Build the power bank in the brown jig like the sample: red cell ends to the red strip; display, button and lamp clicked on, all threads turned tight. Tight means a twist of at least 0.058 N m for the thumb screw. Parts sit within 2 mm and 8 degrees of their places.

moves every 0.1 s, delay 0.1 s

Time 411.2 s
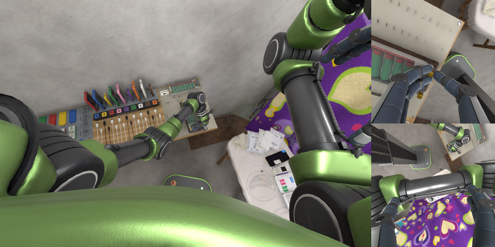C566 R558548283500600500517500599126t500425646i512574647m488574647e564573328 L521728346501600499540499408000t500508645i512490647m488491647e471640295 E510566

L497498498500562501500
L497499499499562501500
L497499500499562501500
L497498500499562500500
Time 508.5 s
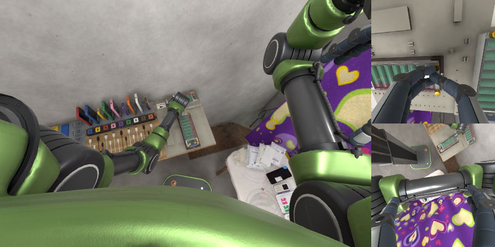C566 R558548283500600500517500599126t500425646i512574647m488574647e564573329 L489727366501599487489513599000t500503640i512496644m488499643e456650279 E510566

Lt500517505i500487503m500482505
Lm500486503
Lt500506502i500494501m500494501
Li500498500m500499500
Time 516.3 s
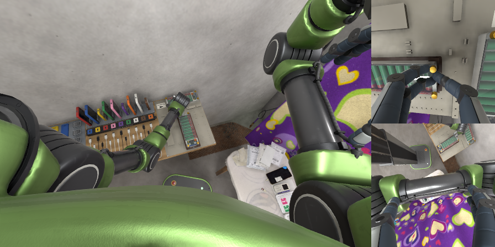C566 R558548283500600500517500599126t500425646i512574647m488574647e564573329 L489729367500599487487512598002t500510643i512485646m488497643e456650280 E510566

hold
L499499499t500503501i500499500m500493502
L497497498500502500500t500503502i500502500m500492503
L496494498t500504502m500492503
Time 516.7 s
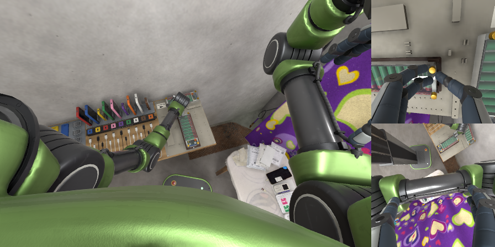C566 R558548283500600500517500599126t500425646i512574647m488574647e564573328 L489729367500599487487512598009t500513643i512482646m488492644e456650280 E510566

L497491498500502500500
L498491499t500502501m500497501
L499494499m500498501
hold
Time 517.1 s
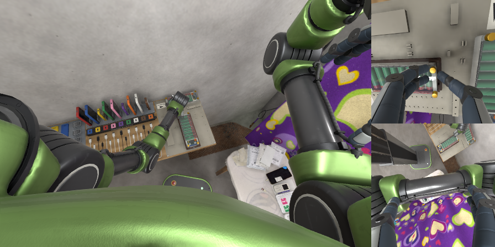C566 R558548283500600500517500599126t500425646i512574647m488574647e564573328 L488726367500599488489512599015t500517645i512484646m488485646e456650279 E510566

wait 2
L500499499
L500499499500498500500
L500500500501490500500
L499501501501480500500
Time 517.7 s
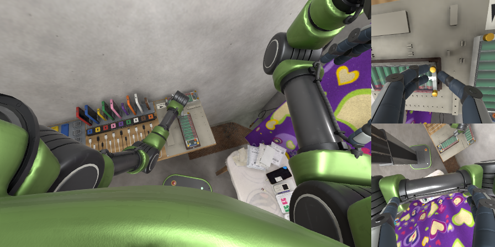C566 R558548283500600500517500599126t500425646i512574647m488574647e564573328 L488726367500599487488513598016t500517645i512484646m488484647e456650279 E510566

L498500501501467501500
L498499502501457501500
L498500501500451500500
L498503501500449500500
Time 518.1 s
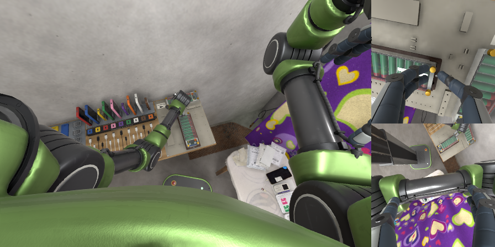C566 R558548283500600500517500599126t500425646i512574647m488574647e564573328 L488726368504599489451512586016t500517645i512484646m488484647e458649283 E510566

L498505500500455500500
L498505499500464500500
L499503499500478500500
hold
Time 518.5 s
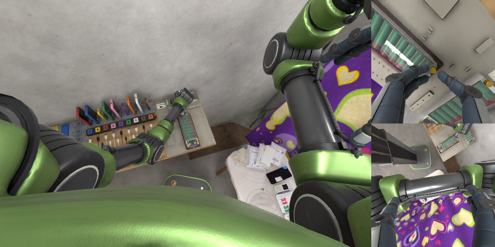C566 R558548283500600500517500599126t500425646i512574647m488574647e564573328 L487728368510599493414512550016t500517645i512484646m488484647e461646288 E510566

hold
hold
hold
L499501498500500499500t500495500i500504500m500505500
L499502498
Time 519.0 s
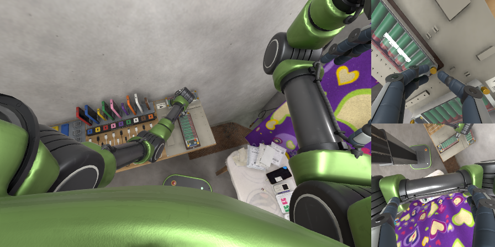C566 R558548283500600500517500599126t500425646i512574647m488574647e564573328 L487728368510599493413512548016t500517645i512484646m488484647e461646289 E510566

Lt500495500i500504500m500505500
Lt500495500i500504500m500505500
Lt500499500i500499500m500505500
Li500499500m500506500
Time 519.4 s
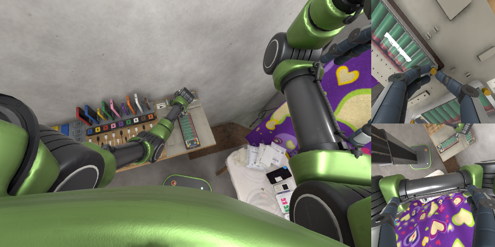C566 R558548283500600500517500599126t500425646i512574647m488574647e564573329 L487729368511599493413513547007t500512646i512488647m488490647e461646289 E510566

Lt500501500m500506500
L499501499500501501500t500490496i500508497m500506497
L499501499500510501500t500481491i500514494m500511494
L500500499500521501500t500481491i500515494m500510494
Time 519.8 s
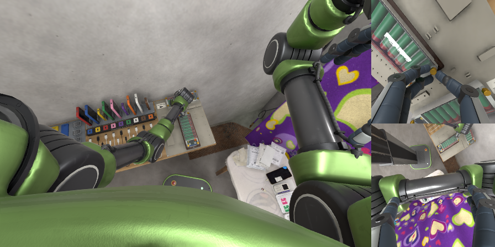C566 R558548283500600500517500599126t500425646i512574647m488574647e564573328 L487729368510599493413513548001t500510645i512487646m488497645e461646289 E510566

L501500498500529500500t500483491i500517493
L502500497500532500500t500482490i500519492m500507496
L502500497501533500500t500480489i500521491m500508495
L501500497501533500500
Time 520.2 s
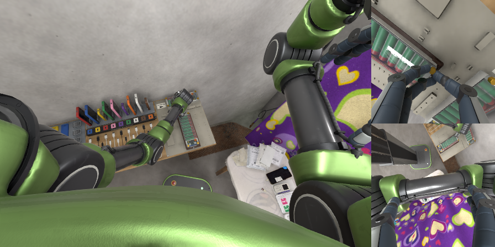C566 R558548283500600500517500599126t500425646i512574647m488574647e564573328 L488729368507599489433513573000t500508644i512487646m488501643e459648285 E510566

L500500497500533500500
L499500496500533500500t500482490
L498500496500533500500
L498500496500531500500
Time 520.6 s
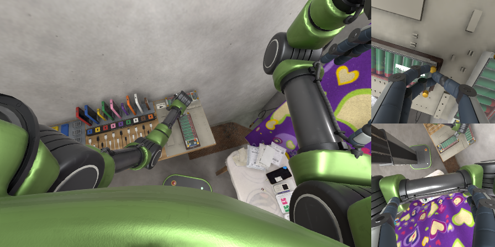C566 R558548283500600500517500599126t500425646i512574647m488574647e564573328 L488729368503599488465513593000t500506643i512487646m488501642e457649281 E510566

L497500497500522500500t500484491i500521490
L496500498500512500500t500482490i500519492
hold
hold
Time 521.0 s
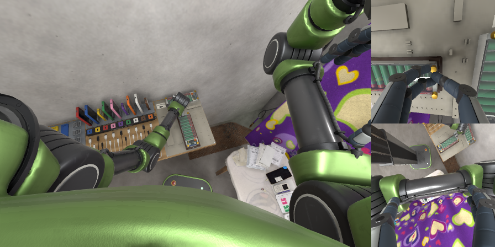C566 R558548283500600500517500599126t500425646i512574647m488574647e564573329 L489729367500599487488513598000t500504642i512488646m488500642e456650280 E510566

hold
L499499499500500500500
hold
hold
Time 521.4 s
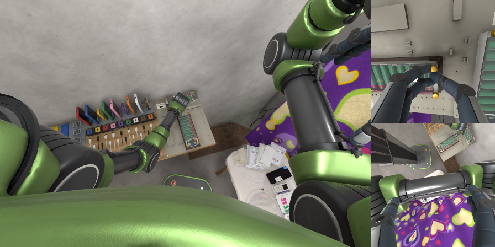C566 R558548283500600500517500599126t500425646i512574647m488574647e564573329 L489729367500599487488513598000t500502642i512490646m488499643e456650280 E510566

Li500517492m500511496
L496499501m500511495
Lt500487492i500516492m500510495
Lt500495497i500509496m500503499
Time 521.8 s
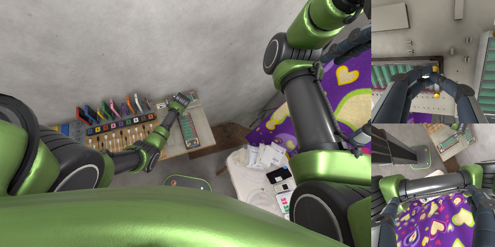C566 R558548283500600500517500599126t500425646i512574647m488574647e564573329 L489729367501599487488513598000t500501641i512491646m488499643e456650280 E510566

Lt500508502i500499499m500491502
Lt500516504i500494501m500485504
Lt500517504i500494501
Lt500516504i500494501
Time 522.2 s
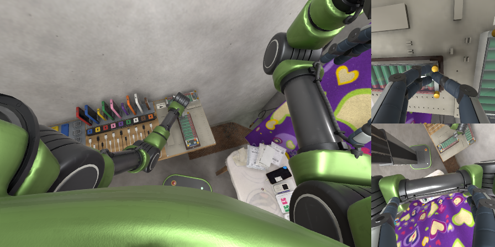C566 R558548284500600500517500599126t500425646i512574647m488574647e564573329 L489729367500599487488513598013t500516645i512486647m488486647e456650280 E510566

Lt500507502i500498500m500497500
Lt500500501
Lt500497500
L498497499
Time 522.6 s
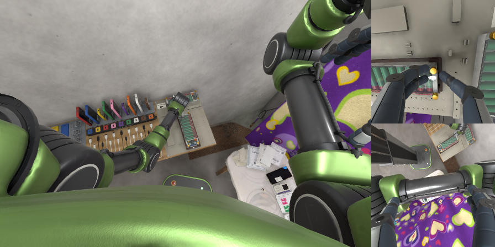C566 R558548283500600500517500599126t500425646i512574647m488574647e564573328 L489729367500599487488513598017t500519646i512484647m488484647e456650280 E510566

L497495499
L497491499m500501500
L498491499
L499493499
